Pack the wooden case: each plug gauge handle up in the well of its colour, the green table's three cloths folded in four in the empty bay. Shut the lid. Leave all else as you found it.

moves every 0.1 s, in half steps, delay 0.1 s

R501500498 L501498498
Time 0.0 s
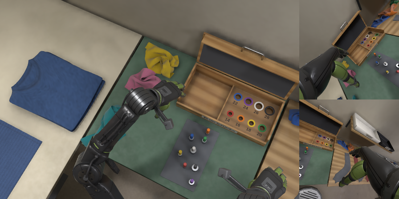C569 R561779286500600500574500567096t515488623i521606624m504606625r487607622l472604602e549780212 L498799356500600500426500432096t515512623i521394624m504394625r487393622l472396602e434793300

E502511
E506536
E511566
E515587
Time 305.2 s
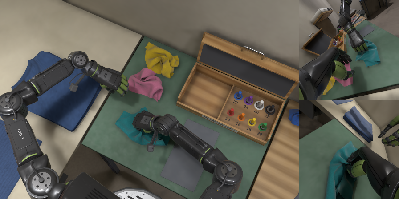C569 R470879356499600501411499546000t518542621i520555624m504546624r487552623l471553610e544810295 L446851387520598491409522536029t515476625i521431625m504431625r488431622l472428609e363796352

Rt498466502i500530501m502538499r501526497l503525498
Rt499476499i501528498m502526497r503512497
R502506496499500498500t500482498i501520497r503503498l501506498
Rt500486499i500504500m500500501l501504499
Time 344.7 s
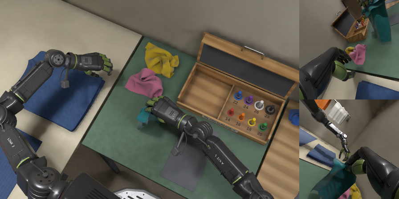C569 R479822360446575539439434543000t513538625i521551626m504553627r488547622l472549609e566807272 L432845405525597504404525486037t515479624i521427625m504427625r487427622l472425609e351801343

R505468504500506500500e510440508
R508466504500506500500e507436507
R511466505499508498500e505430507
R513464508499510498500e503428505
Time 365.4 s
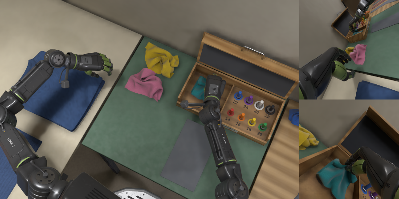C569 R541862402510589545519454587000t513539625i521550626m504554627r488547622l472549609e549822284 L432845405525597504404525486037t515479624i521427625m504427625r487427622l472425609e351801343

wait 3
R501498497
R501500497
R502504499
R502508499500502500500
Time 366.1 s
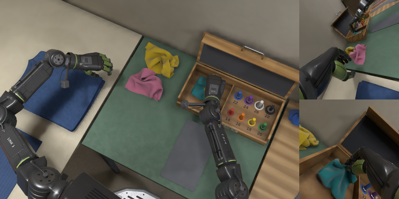C569 R541862402510589545519454587000t513539625i521550626m504554627r488547622l472549609e549822284 L432845405525597504404525486037t515479624i521427625m504427625r487427622l472425609e351801343

R502508499
R502508499498502501500
R503508498498502501500
R501508497498502501500
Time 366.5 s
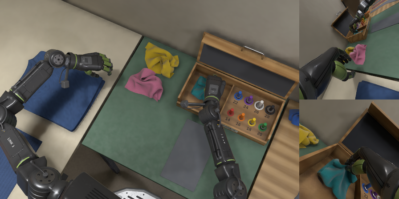C569 R542865402510589544520455587000t513539625i521550626m504554627r488547622l472549609e548823284 L432845405525597504404525486037t515479624i521427625m504427625r487427622l472425609e351801343

R499510496498504501500
R498508494498504501500
R498508494498502501500
R500506493496502501500
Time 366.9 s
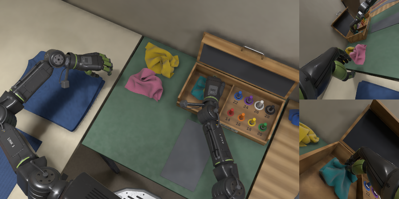C569 R541867402511590543522456587000t513539625i521550626m504554627r488547622l472549609e547824285 L432845405525597504404525486037t515479624i521427625m504427625r487427622l472425609e351801343

R499506491496504501500
R497506492496504501500
R497508492494502502500
R499506491496502501500
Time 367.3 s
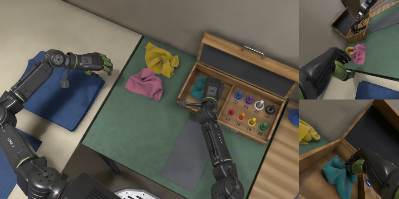C569 R541870400511592539525460588000t513539625i521550626m504554627r488547622l472549609e546825285 L432845405525597504404525486037t515479624i521427625m504427625r487427622l472425609e351801343

R499504491497502502500e499494506
R499506491495504503500e499492506
R499504491494504502500
R496506491
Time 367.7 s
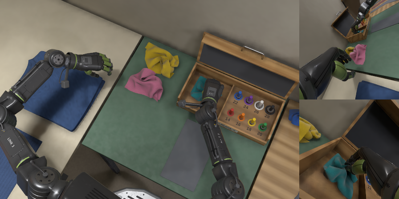C569 R540871399511593535527463589000t513539625i521550626m504554627r488547622l472549609e546824285 L432845405525597504404525486037t515479624i521427625m504427625r487427622l472425609e351801343

R498502494498500501500
R501502494498502501500
hold
hold
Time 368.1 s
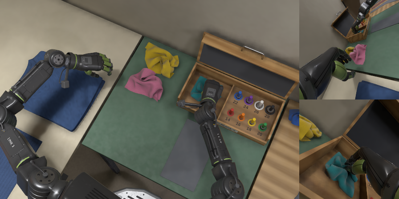C569 R540872398510594533528465589000t513539625i521550626m504554627r488547622l472549609e546824286 L432845405525597504404525486037t515479624i521427625m504427625r487427622l472425609e351801343

hold
Rt506535482i497481491m500489493r500502500l500502500
Rt504517493i499496498m500500497r499510501l499507501
Rt503494499i499513500m500512500r500515500l499518501
Rt503482500i500520500m501516500r500517500l500519500
Rt503479500i499519499m500515499
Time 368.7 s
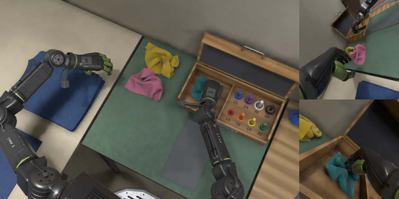C569 R540872398510594533528465589000t512542623i522553626m504557625r487556622l471556610e546824286 L432845405525597504404525486037t515479624i521427625m504427625r487427622l472425609e351801343

Rt500486500i500512499m500508499r500509500l501507499
Rt500496500i499503500m500502500l501504499
Ri500499500
hold
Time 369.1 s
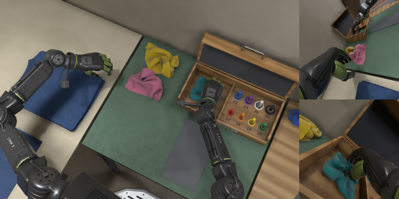C569 R540872398510594533528465589034t515523624i521571625m504571625r487569622l472571609e546824286 L432845405525597504404525486037t515479624i521427625m504427625r487427622l472425609e351801343

hold
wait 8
R501488497
R499478498
R501466497497500499500
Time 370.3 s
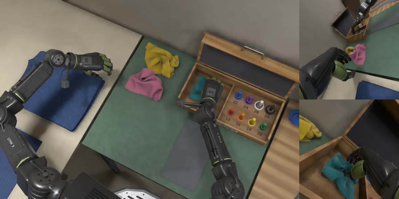C569 R540871398510594533528465589032t515524624i521570625m504570625r487570622l473572609e546824286 L432845405525597504404525486037t515479624i521427625m504427625r487427622l472425609e351801343

R502458496
R506454491497502502500
R509456484495504503500
R512456482494504502500
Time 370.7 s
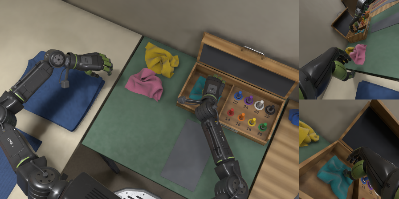C569 R540863397510595531530468590032t515524624i521570625m504570625r487570622l473572609e549820286 L432845405525597504404525486037t515479624i521427625m504427625r487427622l472425609e351801343

R511458480494504502500
R509460482494506502500
R511460480494506502500
R509468484494504502500e511478502
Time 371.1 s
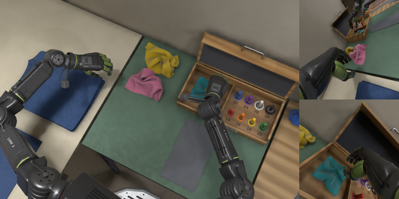C569 R543854393510596526534472590032t515524624i521570625m504570625r487570622l473572609e552817285 L432845405525597504404525486037t515479624i521427625m504427625r487427622l472425609e351801343

R507476488
R504486492
hold
hold
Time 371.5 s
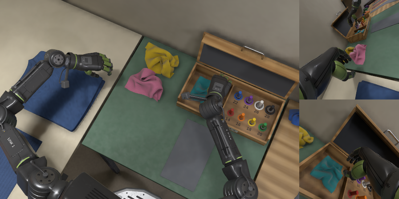C569 R544850391510597524535474590032t515524624i521570625m504570625r487570622l473572609e555813284 L432845405525597504404525486037t515479624i521427625m504427625r487427622l472425609e351801343

hold
R502502499498504501500t500505500i500496500m500495500r500494500l500495500
R503508501497506502500
R507516503495510503500i500496500m500494500r500494500l500495500
R509522503493512505500t500504500i500496500m500494500r500494500l500495500
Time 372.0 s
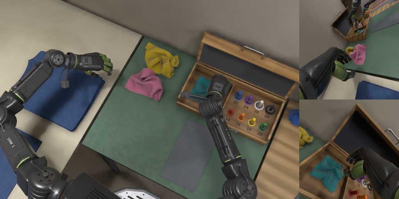C569 R544851392510597523536475590027t515526624i521568625m504568626r487567622l472570609e554814285 L432845405525597504404525486037t515479624i521427625m504427625r487427622l472425609e351801343

R508522504492512506500i500496500m500494500r500494500
R509522503493512505500t500503500i500496500m500494499r500494500l500495500
R508522504495512503500t499503500i500496500m500494499r500494499l500496500
R508522502494510502500t499504500i500496500m500495500r500494500l500496500
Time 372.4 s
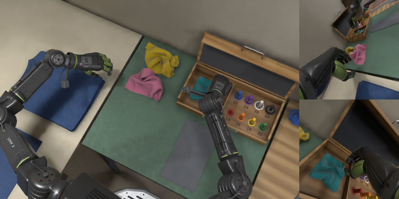C569 R546856393508598516546482587016t516530624i521563625m504559625r487559622l472564609e550814288 L432845405525597504404525486037t515479624i521427625m504427625r487427622l472425609e351801343

R504522499494508502500t500504500i500496500m500496500r500494500l500496500
R503524498497506502500t500504500i500495500m500496500l500496500
R502524499t500504500i500495500m500495500l500496500
R501524497t500504500i500495500l500496500
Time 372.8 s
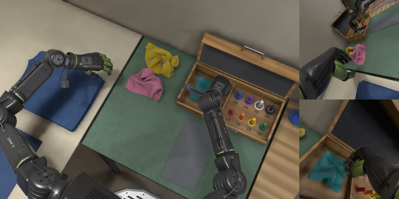C569 R547862394507599512552487585006t515535624i521558625m504554625r487552622l472558609e546815291 L432845405525597504404525486037t515479624i521427625m504427625r487427622l472425609e351801343

R501520497t500504500i500495500m500498500l500496500
R501512497t500505500i500496500
R501504497t500505500
Rt500504499i500497499m500499500
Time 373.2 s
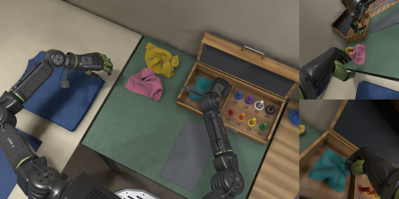C569 R547867394507599512552487585000t515539624i521552626m504550625r487551622l472554609e545817291 L432845405525597504404525486037t515479624i521427625m504427625r487427622l472425609e351801343

Rt502515494i499490496m500496498
Rt502519492i499488495m500495497
Rt501509497i499493498m500498499
R501498494t501501499i499497499m501500500
R501500494t501501500m501500500
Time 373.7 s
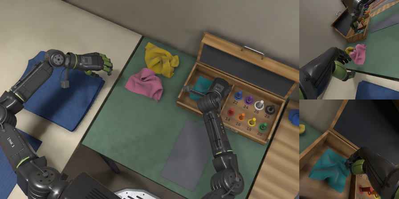C569 R547867394507599512552487585000t515544623i522551626m504549624r487551622l472553609e545817291 L432845405525597504404525486037t515479624i521427625m504427625r487427622l472425609e351801343

R500502493t501501499i500497499
R499504491t501504499
R499504491m499500500
R499504491
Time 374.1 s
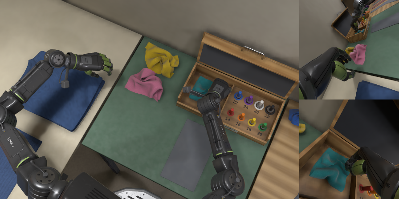C569 R546868393507599512552486585000t514540624i521549625m505549625r487551622l472553609e546818290 L432845405525597504404525486037t515479624i521427625m504427625r487427622l472425609e351801343

R499506491i500500499
R498506489t501503499
R498506489
R499506491t500503499i500501500
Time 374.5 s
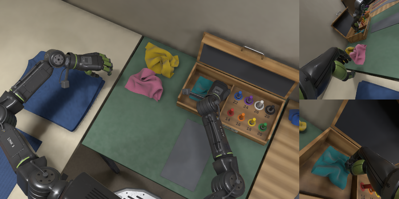C569 R546870392507599512552486585000t514540624i521549625m504549625r487551622l472553609e546819289 L432845405525597504404525486037t515479624i521427625m504427625r487427622l472425609e351801343

R499506491t501505498i500500499m500497500r500496500l500497500
R496506491t502517493i499493497m501494498l500496500e502498499
R496506491t504530486i498486493m501491496
R499506491t506535481i498483491m501490495l501498500
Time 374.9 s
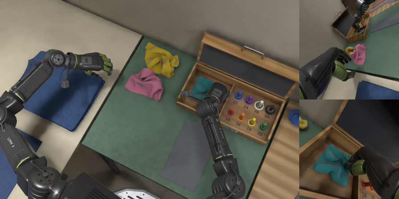C569 R545871390507599512552486584000t514540624i521548625m504548625r487549622l472552609e547820288 L432845405525597504404525486037t515479624i521427625m504427625r487427622l472425609e351801343

R499508491t507534482m501491495
R498508494
R499506496t506531483
R499508496i498481490
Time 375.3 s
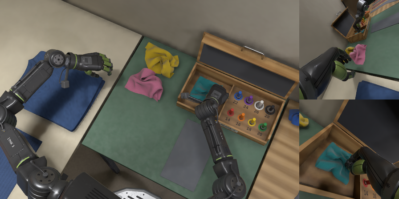C569 R545873389507599512552487584000t513546622i521549625m504548626r487547622l473549609e547821287 L432845405525597504404525486037t515479624i521427625m504427625r487427622l472425609e351801343

R499508496
R501508497m501489494
R502508496
R501496497
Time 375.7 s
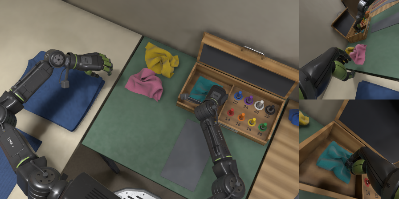C569 R545875389507599512552486584000t513546622i521549625m505548626r487547622l473549609e546822287 L432845405525597504404525486037t515479624i521427625m504427625r487427622l472425609e351801343

hold
R501500497500500500500i497479490
hold
hold
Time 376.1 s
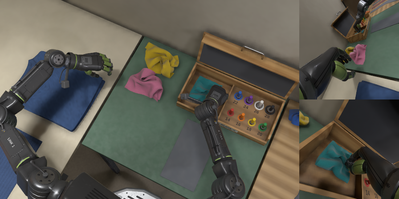C569 R545875389507599512552486585000t515546623i522551626m508549626r487547622l473549609e546822287 L432845406525597504404525486037t515479624i521427625m504427625r487427622l472425609e351801343

hold
R501498497
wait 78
R502498499
R503498501
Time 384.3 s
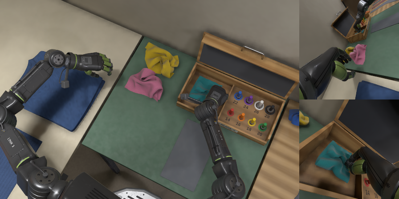C569 R545875389507599512552486585000t515546623i522550626m508549626r487547622l473549609e546822287 L432845405525597504404525486037t515479624i521427625m504427625r487427622l472425609e351801343

R503498505
R505498507
R505496507
R505496507
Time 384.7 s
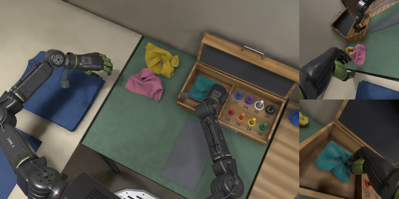C569 R545875390507599512552486585000t515546623i522550626m508549626r487547622l473549609e545821288 L432845405525597504404525486037t515479624i521427625m504427625r487427622l472425609e351801343

R505498507502500499500
R505498507
R505498507
R503498508
